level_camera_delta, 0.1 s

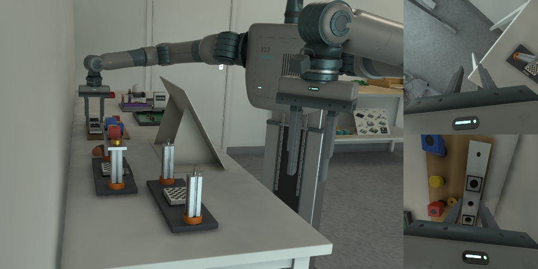R -450 393 1714, 0 100 0, -96 0 -29, 48. L 204 225 689, 0 100 1, -87 0 50, 44. Base. Camera 427, 1 24 97, 100 -5 0

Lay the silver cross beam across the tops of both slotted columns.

R500473500500500500490 L500500500 B500500500
